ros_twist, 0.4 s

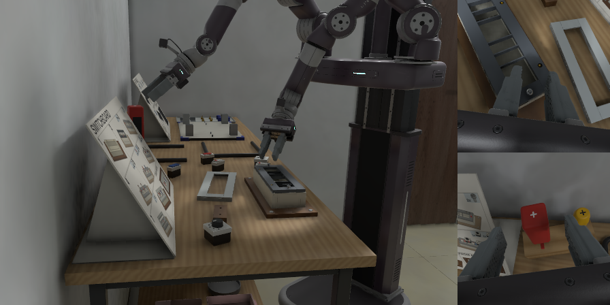R 672 -293 259, 75 -21 -63, -28 -96 -1, 75. L 432 -26 96, 69 31 -65, 40 -92 -1, 31. Base. Camera 1261 798 398, -61 -75 -25, -78 63 2

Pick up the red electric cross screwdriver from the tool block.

right_twist: {linear: {x: -0.009, y: 0.012, z: -0.045}, angular: {x: 0.00, y: 0.00, z: -0.02}}
right_gripper: {position: 0.075}
left_twist: {linear: {x: 0.043, y: 0.164, z: 0.106}, angular: {x: -0.04, y: 0.38, z: -0.10}}
left_gripper: {position: 0.047}
cmd_vel: {linear: {x: 0.000, y: 0.000}, angular: {z: 0.000}}
